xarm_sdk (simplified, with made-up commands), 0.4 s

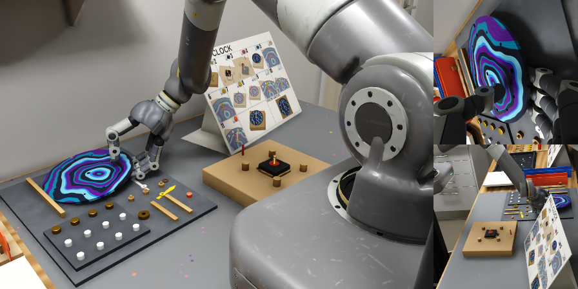R 734 33 54, 25 64 -72, -27 -67 -69, 26, tips 0 -13 168, 30 27 176, 0 36 177, -30 35 177. Base. Camera -107 379 529, 71 -55 -44, -62 -79 -1
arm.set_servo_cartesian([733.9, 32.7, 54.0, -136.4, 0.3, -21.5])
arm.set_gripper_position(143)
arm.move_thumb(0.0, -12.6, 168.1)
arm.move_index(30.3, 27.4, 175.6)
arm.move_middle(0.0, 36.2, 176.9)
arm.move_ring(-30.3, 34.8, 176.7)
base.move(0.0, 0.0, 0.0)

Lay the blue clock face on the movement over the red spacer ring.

arm.set_servo_cartesian([733.6, 29.7, 48.9, -136.1, 0.1, -21.6])
arm.set_gripper_position(51)
arm.move_thumb(0.0, -5.0, 167.9)
arm.move_index(30.3, 17.4, 174.5)
arm.move_middle(0.0, 27.2, 175.9)
arm.move_ring(-30.3, 25.7, 175.6)
base.move(-0.2, 0.0, 0.0)
